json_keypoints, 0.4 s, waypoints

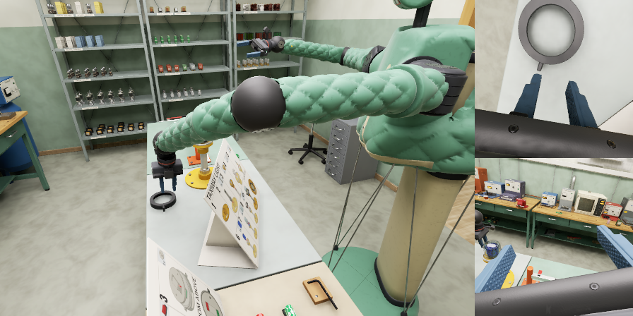R 722 -414 1330, 81 58 -7, 56 -74 37, 110. L 922 261 880, 11 -4 -99, -84 -54 -8, 34. Base. Camera 478 1086 1474, 17 -87 -46, -98 -18 -2
{"right": {"points": [624.4, -483.8, 1338.4, 685.0, -366.0, 1305.6, 758.2, -461.9, 1354.0]}, "left": {"points": [907.9, 265.3, 999.0, 898.9, 246.2, 877.9, 944.2, 275.4, 882.0]}, "base": [0.0, 0.0, 0.000]}

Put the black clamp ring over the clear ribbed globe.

{"right": {"points": [624.3, -483.6, 1338.5, 684.8, -365.7, 1305.7, 758.1, -461.6, 1354.1]}, "left": {"points": [945.2, 282.4, 945.7, 921.0, 269.6, 825.8, 969.3, 293.9, 825.7]}}
